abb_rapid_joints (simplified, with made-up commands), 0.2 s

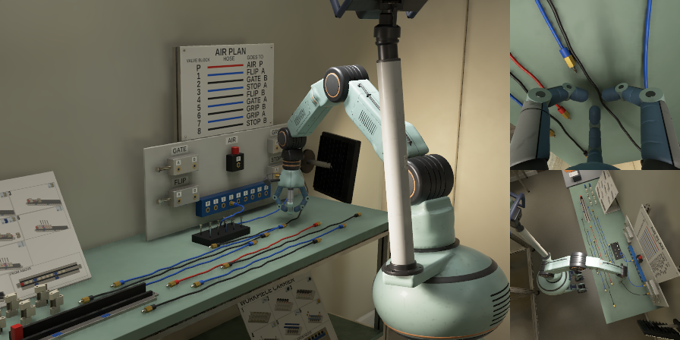R joints 19 42 82 4 49 33, 533 -192 37, 0 0 -100, 58 -82 -1, 23, tips 0 -19 133, 17 10 133, -17 9 132. Torso joints 275. Base. Camera -790 1548 659, 63 -74 -21, -76 -65 1
MoveAbsJ [19.3,41.6,82.2,3.6,49.2,33.3], v10, fine, tool0;
g_MoveTo 22.9;
Set_thumb [0.0,-19.3,132.5];
Set_index [17.3,9.8,133.1];
Set_middle [-16.7,9.3,132.5];
Set_torso [275.3];
Set_base [0.0,0.0,0.0];

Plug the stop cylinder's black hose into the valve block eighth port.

MoveAbsJ [19.4,43.8,83.1,3.8,45.9,33.0], v150, fine, tool0;
g_MoveTo 23.0;
Set_thumb [0.0,-20.1,132.5];
Set_index [17.1,9.6,133.0];
Set_middle [-17.5,9.4,132.5];
